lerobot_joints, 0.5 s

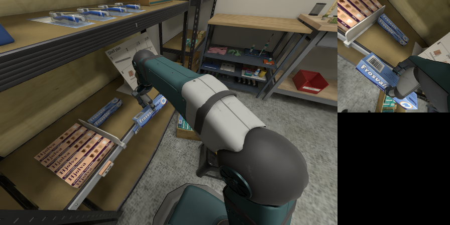R joints -69 22 73 68 -22, 259 514 731, 10 -36 -93, 5 93 -36, 35, tips 14 21 124, 21 71 125, 4 72 125. Torso joints 179. Base. Head 35 49. Camera 4 219 1129, 54 38 -75, 58 -81 0
{"j1.pos": -68.7, "j2.pos": 22.0, "j3.pos": 73.5, "j4.pos": 67.7, "j5.pos": -21.7, "grip.pos": 36, "thumb_x.pos": 13.8, "thumb_y.pos": 21.2, "thumb_z.pos": 123.9, "index_x.pos": 21.1, "index_y.pos": 70.8, "index_z.pos": 125.1, "middle_x.pos": 4.5, "middle_y.pos": 71.5, "middle_z.pos": 125.4, "t1.pos": 179.3, "forward.pos": 0.0, "left.pos": 0.0, "turn_left.pos": 0.0, "pan.pos": 35.4, "tilt.pos": 48.6}

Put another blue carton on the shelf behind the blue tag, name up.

{"j1.pos": -76.7, "j2.pos": 29.8, "j3.pos": 64.7, "j4.pos": 69.1, "j5.pos": -24.3, "grip.pos": 21, "thumb_x.pos": 15.7, "thumb_y.pos": 34.2, "thumb_z.pos": 121.9, "index_x.pos": 20.4, "index_y.pos": 62.2, "index_z.pos": 123.4, "middle_x.pos": 4.1, "middle_y.pos": 66.6, "middle_z.pos": 124.3, "t1.pos": 179.3, "forward.pos": 0.1, "left.pos": 0.0, "turn_left.pos": 0.0, "pan.pos": 35.4, "tilt.pos": 48.6}
